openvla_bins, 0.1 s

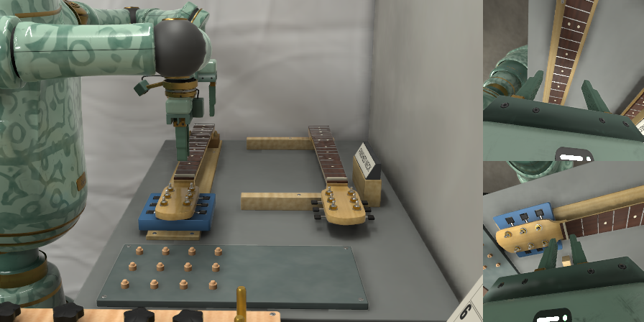R -121 -17 1327, 1 96 29, 4 -29 96, 25. L -114 -120 1532, 1 96 29, 100 0 -3, 75. Base. Camera 469, -1 -96 -29

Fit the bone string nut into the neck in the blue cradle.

125 126 110 128 128 129 140 128 128 128 128 128 128 174 128 128 128
